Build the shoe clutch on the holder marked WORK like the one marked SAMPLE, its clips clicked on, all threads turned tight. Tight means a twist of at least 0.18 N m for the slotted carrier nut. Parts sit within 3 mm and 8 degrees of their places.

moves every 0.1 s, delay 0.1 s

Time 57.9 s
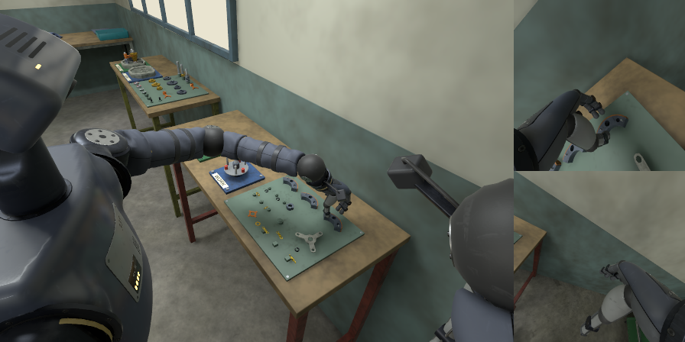C536 R561577286500600500595500530096t515488623i521606624m504606625r487607622l472604602e516570212 L561657408500600500412500453032t515477624i524430625m506430625r490460566l479461559e467607434

L504510499
L502509500
L500507500
L500506500
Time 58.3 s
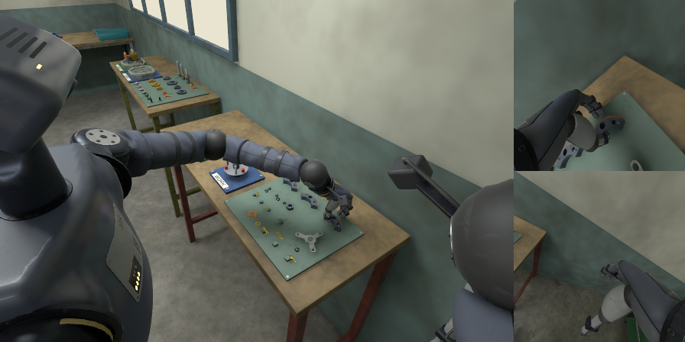C536 R561578286500600500595500530096t515488623i521606624m504606625r487607622l472604602e516570212 L563660408500600500412500453032t515477624i524430625m506430625r490460566l479461559e467609432

L500504500
L500502499
hold
hold
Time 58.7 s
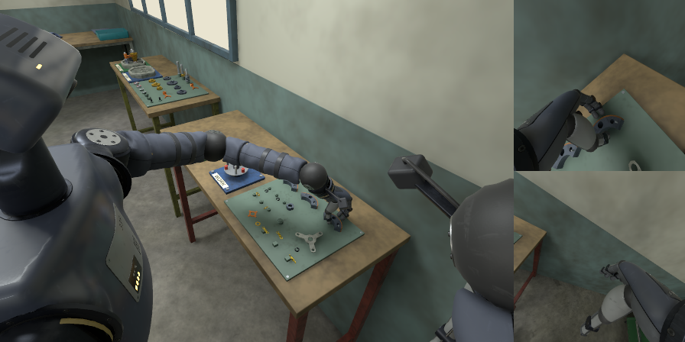C536 R561578286500600500595500530096t515488623i521606624m504606625r487607622l472604602e516570212 L563662408500600500412500453032t515477624i524430625m506430625r490460566l479461559e468610432

Lt500496500i500504500m500503500
Lm500504500
Lt500496500i500504500m500504500
Lt500496500i500504500m500504500
Lt500496500i500504500m500504500
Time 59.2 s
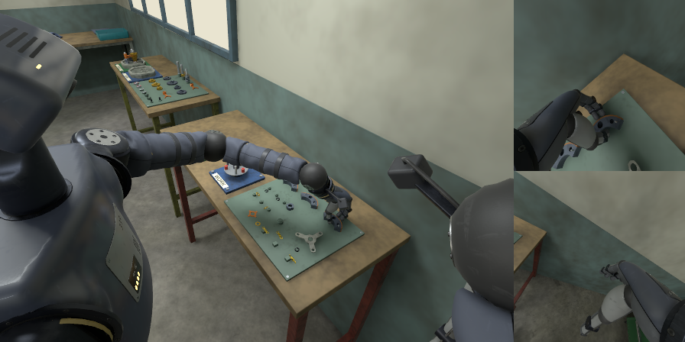C536 R561578286500600500595500530096t515488623i521606624m504606625r487607622l472604602e516570212 L563662408500600500412500453025t515473624i524434625m506433625r490460566l479461559e468610432

Li500505500m500504500
Lt500501500i500505500m500504500
Lt500499500i500501500m500501500
Lt501492498i499502499m500502499r500499499l500499499
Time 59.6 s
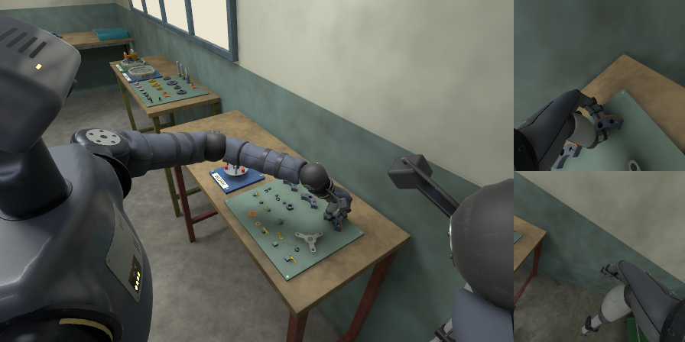C536 R561578286500600500595500530096t515488623i521606624m504606625r487607622l472604602e516570212 L563661408500600500412500453019t515472624i524438626m506438625r490460566l479461559e468610432

Lt502484496i499504498m500504498r500500497l501500497
Lt502482494i499507497m500506497
L500498500t501484495m500507497r500500497l501499497
L500496500t501484495i499509497m499508497r500500497l501499497
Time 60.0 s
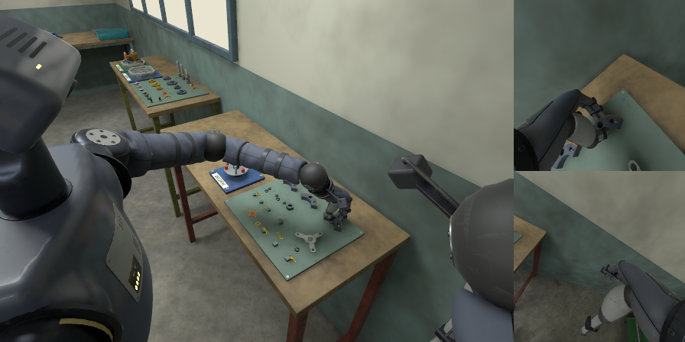C536 R561578286500600500595500530096t515488623i521606624m504606625r487607622l472604602e516570212 L563662408500600500412500453017t515469624i524437625m506437625r490460564l479461557e467610432

L500492500r500500497
L500490500r500500497l500500498
L500489500r500500497l500500498
L500490500
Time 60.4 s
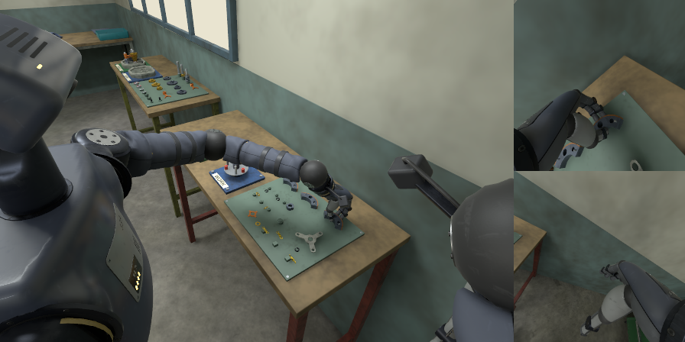C536 R561578286500600500595500530096t515488623i521606624m504606625r487607622l472604602e516570212 L563659408500600500412500453016t515469624i524438625m506438625r490460560l479460554e468608432

L500493500r500499497l500499498
L500495500
hold
hold
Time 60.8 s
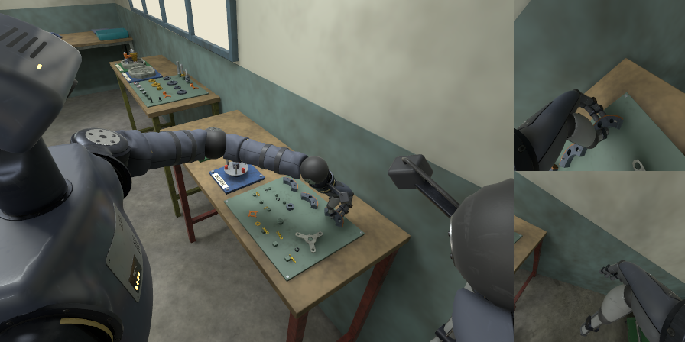C536 R561578286500600500595500530096t515488623i521606624m504606625r487607622l472604602e516570212 L563656408500600500412500453016t515469624i524438625m506438625r491459557l479459552e468608433

Lr499499499l500499499
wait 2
L497486502500503500500r500498499
L491475506500507500500
L476475517500514500500
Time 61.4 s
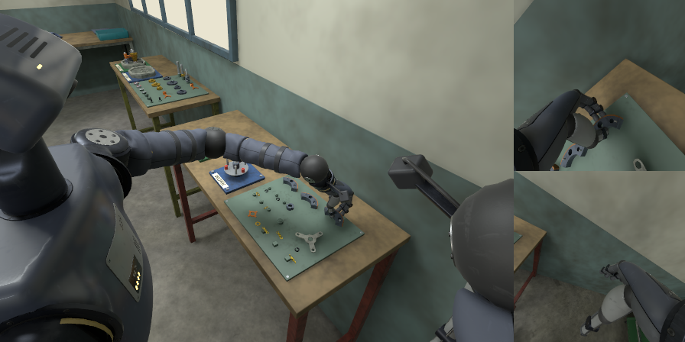C536 R561578286500600500595500530096t515488623i521606624m504606625r487607622l472604602e516570212 L562652408500600500410500456016t515469624i524438625m506438625r490458556l478458551e466605435

L461483527500520501500e454484534
L453487535500524500500e442482535
L450490537499527500500
L449491537499529501500
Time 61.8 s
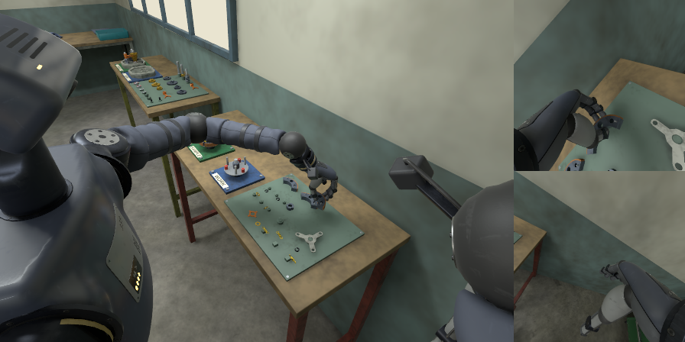C536 R561578286500600500595500530096t515488623i521606624m504606625r487607622l472604602e516570212 L548646418500600501402500480016t515469624i524438625m506438625r490457556l478458551e450600446

L449490536500530501500
L449490537500531500500
L449490537499531500500
L450490538499530500500
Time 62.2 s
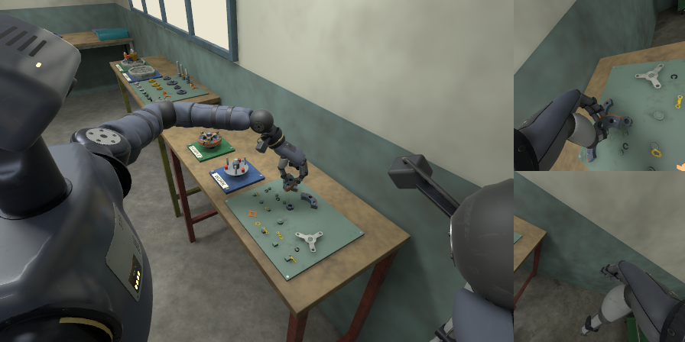C536 R561578286500600500595500530096t515488623i521606624m504606625r487607622l472604602e516570212 L523641436500600501405500530016t515469624i524438625m506438625r490457556l478458551e420591454

L450491537499530500500
L450493536500528500500
L451495536500526501500
L455497533500522501500
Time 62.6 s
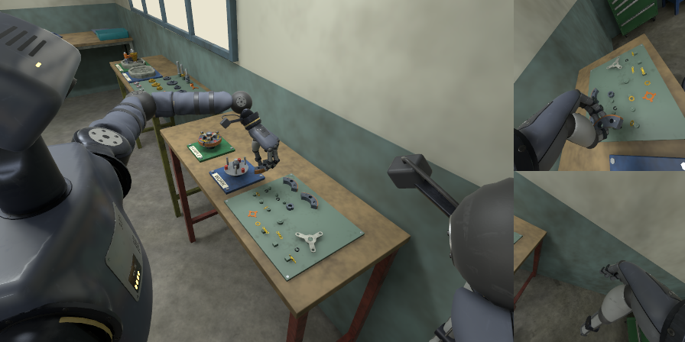C536 R561578286500600500595500530096t515488623i521606624m504606625r487607622l472604602e516570212 L501638452501600501425500567016t515469624i524438625m506438625r490457556l478458551e408586454

L462501527499517501500
L474509518499510501500
L485514510
L494511504
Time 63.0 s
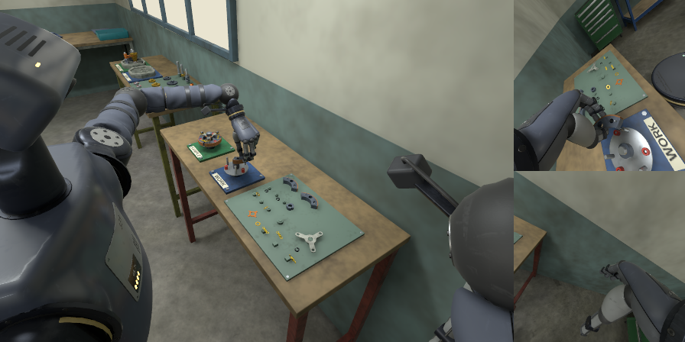C536 R561577286500600500595500530096t515488623i521606624m504606625r487607622l472604602e516570212 L487640462500600500441501581016t515469624i524438625m506438625r490457556l478458551e404584453

L498505501
hold
hold
L500499500
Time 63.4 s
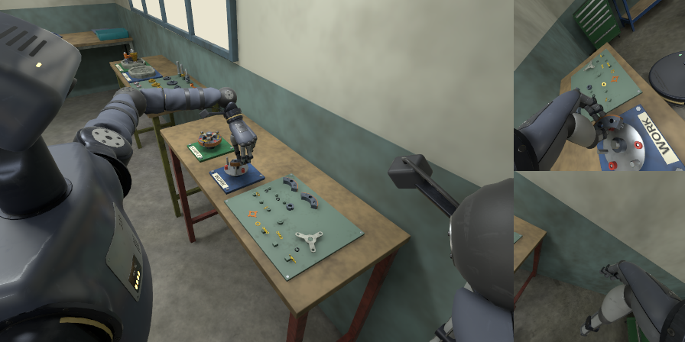C536 R561577286500600500595500530096t515488623i521606624m504606625r487607622l472604602e516570212 L486642462500600500441500581016t515469624i524438625m506438625r490457556l478458551e404585453

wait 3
L499500500t500485496m500508497
L499502500
L500503500
L500504500
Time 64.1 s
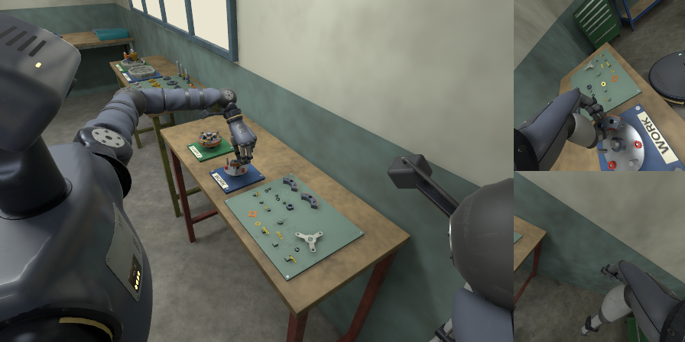C536 R561577286500600500595500530096t515488623i521606624m504606625r487607622l472604602e516570212 L486643463500600500441500581016t514470624i524438625m506438625r490457556l478458551e404585453

L500504500
L500506499t501484495
L499509499500501499500
L499509499500503500500
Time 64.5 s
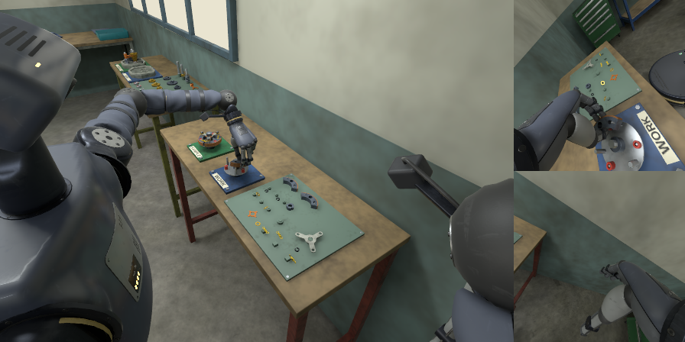C536 R561578286500600500595500530096t515488623i521606624m504606625r487607622l472604602e516570212 L486645463500600500441500581016t513470624i524439625m506438625r490457556l478458551e405585453

L499508499500504500500t504484495i498507498
L499506499
L498506500
L498506501500497501500
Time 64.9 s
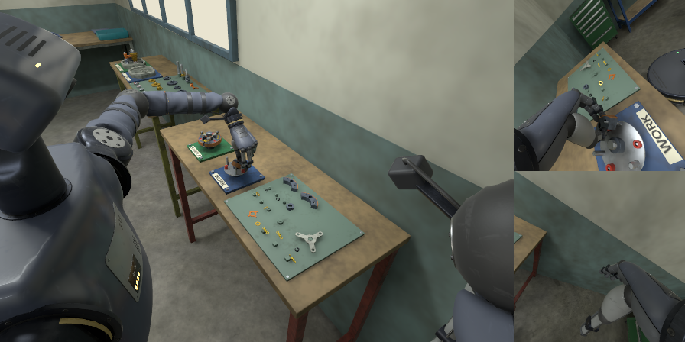C536 R561578286500600500595500530096t515488623i521606624m504606625r487607622l472604602e516570212 L487647462501600500444501583016t512469624i523438625m506437625r490457556l478458551e406586453

L498504502500494501500
L497504502500493501500t505485495
L497504502500494501500
L498504501500496501500
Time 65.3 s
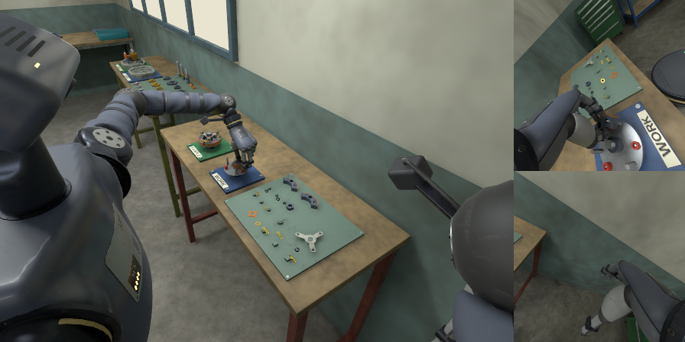C536 R561578286500600500595500530096t515488623i521606624m504606625r487607622l472604602e516570212 L487648463501600500437500578016t513469624i523438625m506438625r490457556l478458551e404585453

L498505500500499500500
L498505500500503500500
L498506499500505501500
L498506499500505501500
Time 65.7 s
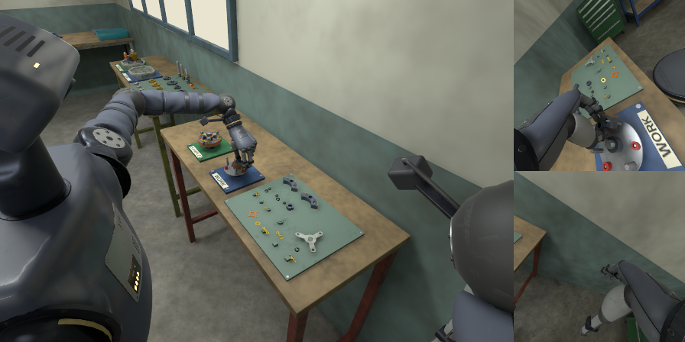C536 R561578286500600500595500530096t515488623i521606624m504606625r487607622l472604602e516570212 L487648463501600500438501579016t513469624i523438625m506438625r490457556l478458551e404585453

L498507500
hold
L498506500499501501500
hold
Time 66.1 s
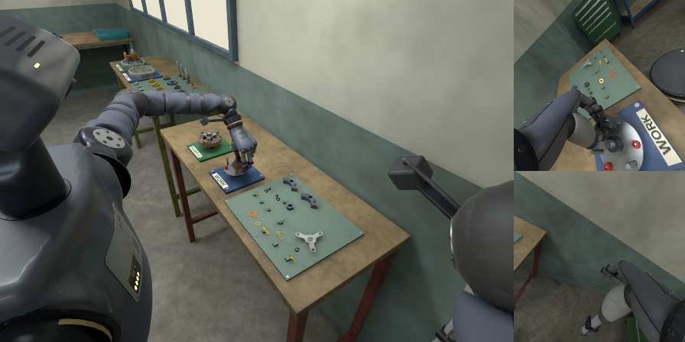C536 R561578286500600500595500530096t515488623i521606624m504606625r487607622l472604602e516570212 L487648463501600500441501581016t514469624i523438625m506438625r490457556l478458551e405586453

hold
L498505500500500501500
hold
hold
L498501500
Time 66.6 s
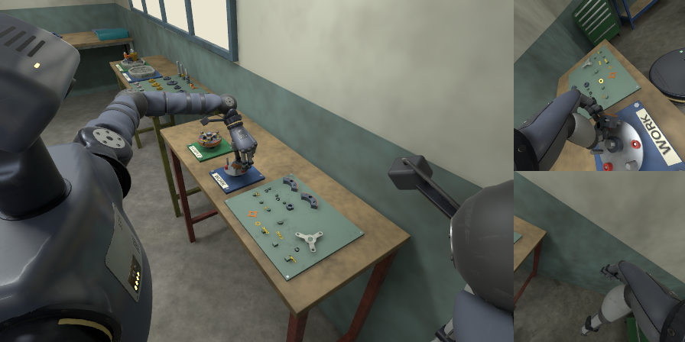C536 R561578286500600500595500530096t515488623i521606624m504606625r487607622l472604602e516570212 L487648463501600500441500581016t514469624i523438625m506438625r490457556l478458551e405586453

L498499500
L498498500500498500500
L498498500500495500500
L498499500
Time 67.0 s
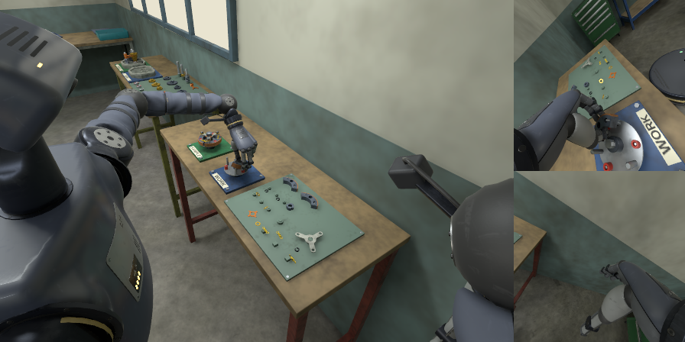C536 R561578286500600500595500530096t515488623i521606624m504606625r487607622l472604602e516570212 L487648463501600500440500580017t515469624i523438625m506438625r490457556l478458551e404585453

L498501500
L499501499500504500500
L499500498500507500500
L499501498500509501500
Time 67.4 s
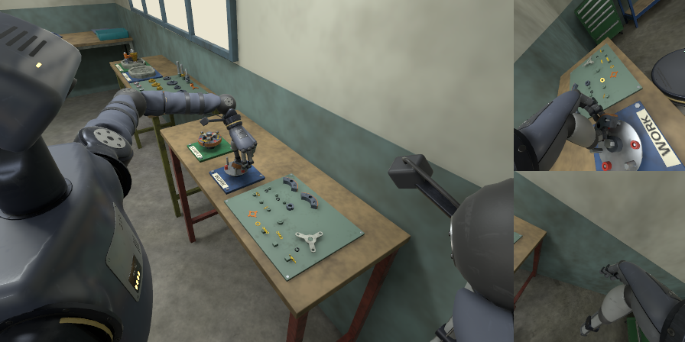C536 R561577286500600500595500530096t515488623i521606624m504606625r487607622l472604602e516570212 L487648463501600500440500580017t515469624i523438625m506438625r490457556l478458551e404586453

L499501498500509501500
hold
hold
L498502500500497500500
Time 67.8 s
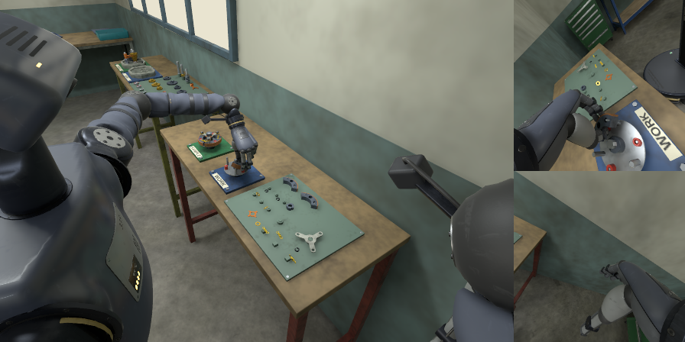C536 R561578286500600500595500530096t515488623i521606624m504606625r487607622l472604602e516570212 L487648462500600500449500586016t515469624i523438625m506438625r490457556l478458551e407587453

L498503501500493500500
L498503501500494500500
L498504501500496500500
Lm500509496
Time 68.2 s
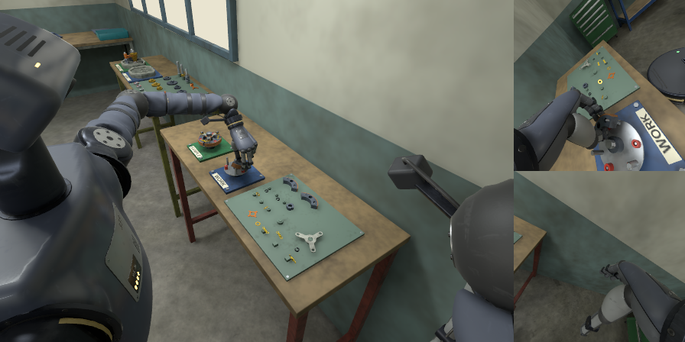C536 R561577286500600500595500530096t515488623i521606624m504606625r487607622l472604602e516570212 L487648462501600500443500582016t514469624i523438625m506438625r490457556l478458551e405586453

hold
hold
hold
hold
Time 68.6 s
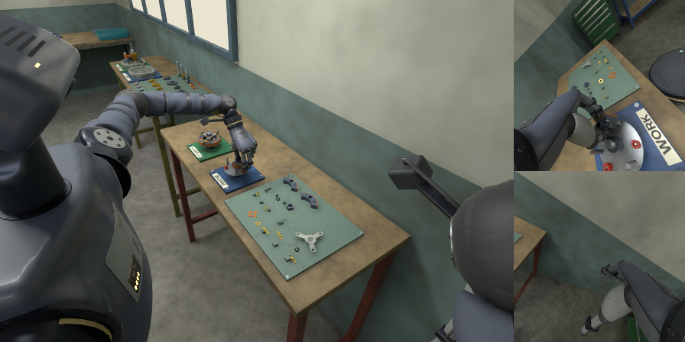C536 R561578286500600500595500530096t515488623i521606624m504606625r487607622l472604602e516570212 L487648463501600500441500581016t515469624i523438625m506438625r490457556l478458551e405586453

L498501500
L498499500
L498498499499503501500
L498498499500505501500
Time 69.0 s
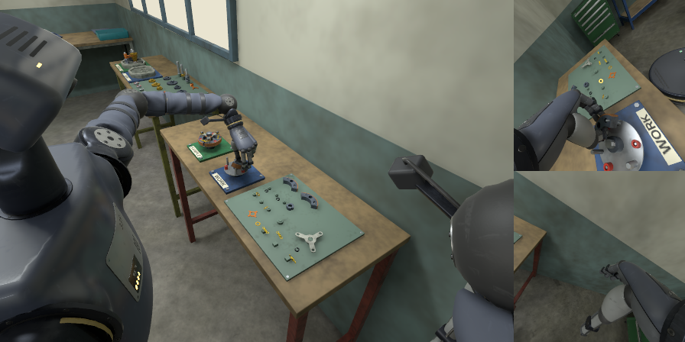C536 R561578286500600500595500530096t515488623i521606624m504606625r487607622l472604602e516570212 L487648462501600500443500582016t515469624i523438625m506438625r490457556l478458551e405586453

L498500499500504500500
L498500499500501500500
L498500500500496500500
L498501501500491500500
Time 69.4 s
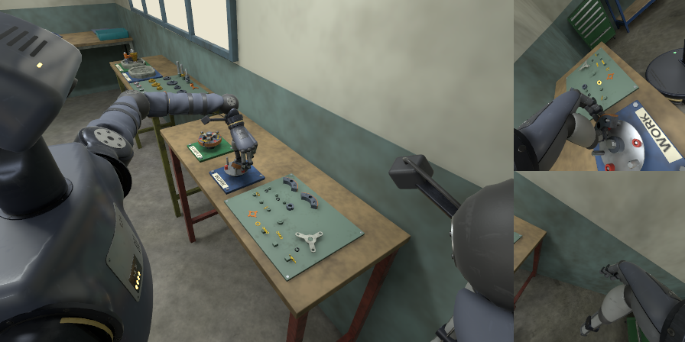C536 R561578286500600500595500530096t515488623i521606624m504606625r487607622l472604602e516570212 L487648462501600500444500583016t515469624i523438625m506438625r490457556l478458551e406586453

L497501502500489500500
L497501502500490500500
L498501501500493501500
L498501500500498501500
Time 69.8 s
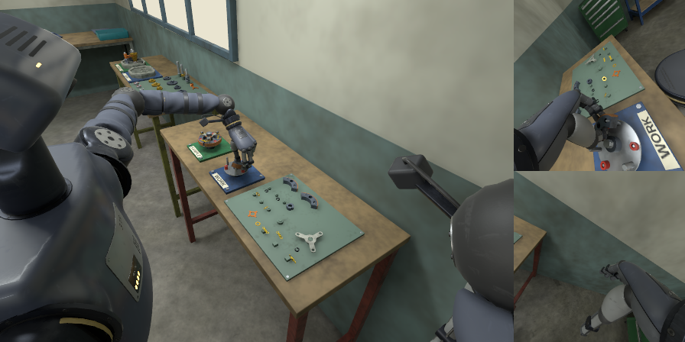C536 R561578286500600500595500530096t515488623i521606624m504606625r487607622l472604602e516570212 L487648463500600500433500574016t515469624i523438625m506438625r490457556l478458551e402584453

L498502499500504500500
L499503498500508500500
L499503498500508500500
L498504498500506500500
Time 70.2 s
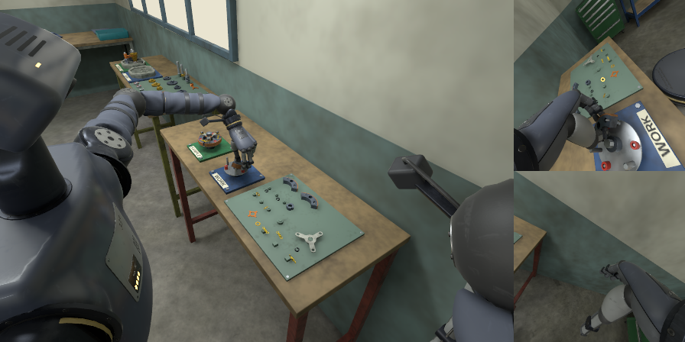C536 R561578286500600500595500530096t515488623i521606624m504606625r487607622l472604602e516570212 L487648463501600500439500579016t515469624i523438625m506438625r490457556l478458551e404586453

hold
hold
hold
hold
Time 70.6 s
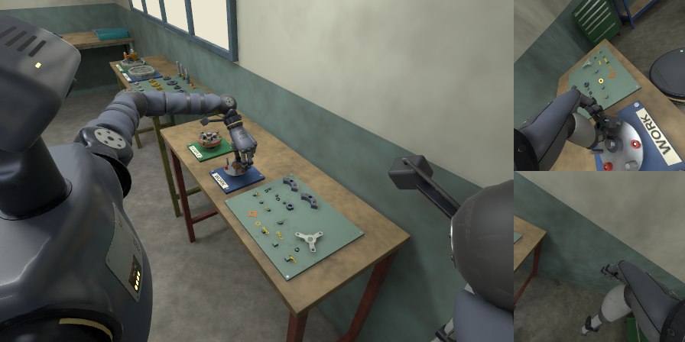C536 R561578286500600500595500530096t515488623i521606624m504606625r487607622l472604602e516570212 L487649463501600501441500581016t515469624i523438625m506438625r490457556l478458551e405586453

hold
hold
hold
hold
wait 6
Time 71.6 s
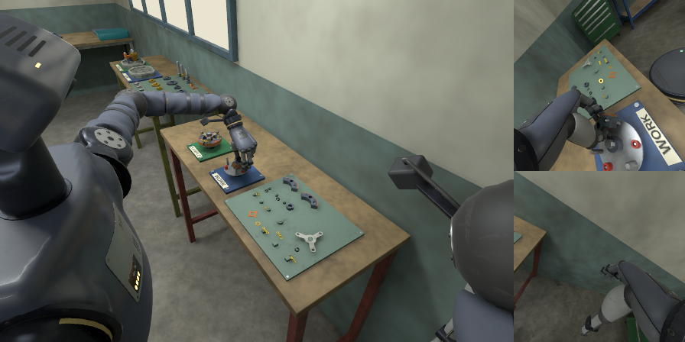C536 R561578286500600500595500530096t515488623i521606624m504606625r487607622l472604602e516570212 L487649463501600501441500581016t515469624i523438625m506438625r490457556l478458551e405586453

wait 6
L498503500
hold
hold
hold
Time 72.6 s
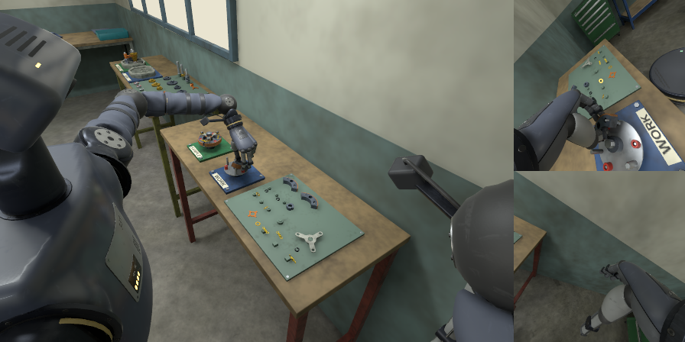C536 R561578286500600500595500530096t515488623i521606624m504606625r487607622l472604602e516570212 L487649463501600500441500581016t515469624i523438625m506438625r490457556l478458551e405586453

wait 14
Lt502485496i500508498
hold
hold
hold
hold
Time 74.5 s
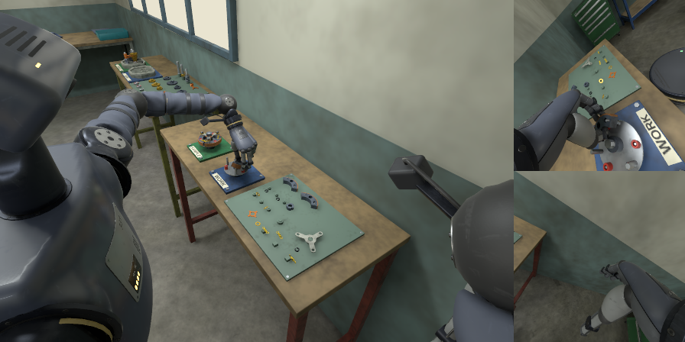C536 R561578286500600500595500530096t515488623i521606624m504606625r487607622l472604602e516570212 L487649463501600500441500581016t515470624i524438625m506438625r490457556l478458551e405586453

hold
hold
hold
hold
